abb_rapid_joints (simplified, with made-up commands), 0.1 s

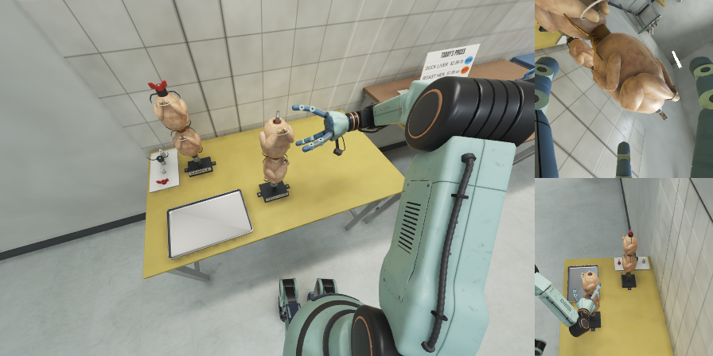R joints 15 37 85 69 101 -156, 499 101 347, -13 98 -18, -37 12 92, 142, tips 0 -82 147, 71 41 147, -71 41 146. Torso joints 239. Base. Head 0 56. Camera 46 210 754, 56 0 -83, 0 -100 0
MoveAbsJ [14.6,37.4,84.6,69.3,100.6,-156.1], v10, fine, tool0;
g_MoveTo 142.1;
Set_thumb [0.0,-82.0,146.9];
Set_index [71.4,41.2,146.8];
Set_middle [-71.1,41.0,146.4];
Set_torso [238.9];
Set_base [0.0,0.0,0.0];
Set_head [0.0,56.0];

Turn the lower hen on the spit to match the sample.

MoveAbsJ [14.6,38.1,84.4,69.4,100.8,-155.3], v30, fine, tool0;
Set_index [71.5,40.7,146.8];
Set_middle [-71.5,41.6,146.3];
Set_base [-0.1,0.1,0.0];
